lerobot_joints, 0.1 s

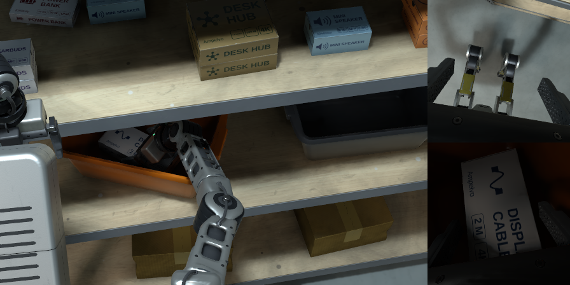R joints 61 23 -66 34 104 -45 120, 669 -185 43, 45 52 -72, 75 -66 -1, 100. L joints 142 12 -106 81 -40 96 -116, 374 13 472, 0 0 -100, 0 -100 0, 110. Torso joints 178. Camera -384 -195 1495, 58 -10 -81, -17 -99 0
{"right_j1.pos": 61.1, "right_j2.pos": 22.7, "right_j3.pos": -66.3, "right_j4.pos": 34.2, "right_j5.pos": 103.9, "right_j6.pos": -45.4, "right_j7.pos": 120.1, "right_grip.pos": 91, "left_j1.pos": 141.8, "left_j2.pos": 11.8, "left_j3.pos": -106.5, "left_j4.pos": 80.9, "left_j5.pos": -39.9, "left_j6.pos": 95.7, "left_j7.pos": -115.9, "left_grip.pos": 100, "t1.pos": 178.4}

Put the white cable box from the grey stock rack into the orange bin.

{"right_j1.pos": 63.5, "right_j2.pos": 27.2, "right_j3.pos": -69.2, "right_j4.pos": 40.9, "right_j5.pos": 107.2, "right_j6.pos": -47.1, "right_j7.pos": 122.6, "right_grip.pos": 91, "left_j1.pos": 141.8, "left_j2.pos": 11.7, "left_j3.pos": -106.4, "left_j4.pos": 80.8, "left_j5.pos": -39.9, "left_j6.pos": 95.8, "left_j7.pos": -115.9, "left_grip.pos": 100, "t1.pos": 178.1}
